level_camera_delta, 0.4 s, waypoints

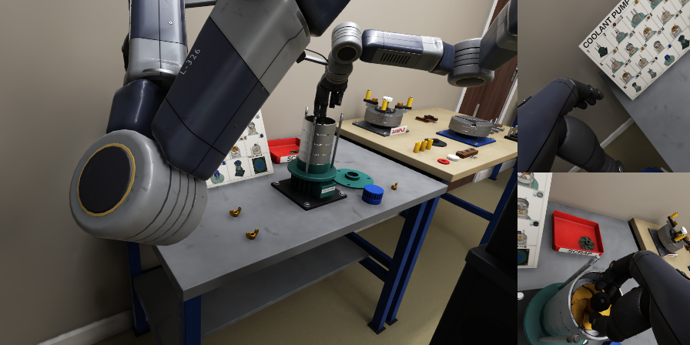R 195 251 905, 0 100 1, 8 -1 100, 27, tips 14 26 124, 24 68 125, 5 68 125, -10 43 56, -22 42 51. L -163 155 589, 0 100 0, 41 0 -91, 96, tips 15 12 123, 21 -106 124, 4 -106 125, -13 -107 122, -28 -104 102. Base. Camera 491, 4 43 90, 100 -8 0

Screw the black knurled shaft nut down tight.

R502500500499403500501t500500500i500500500m500500500r500498508l500498506 L500500500500500501500 B500500500
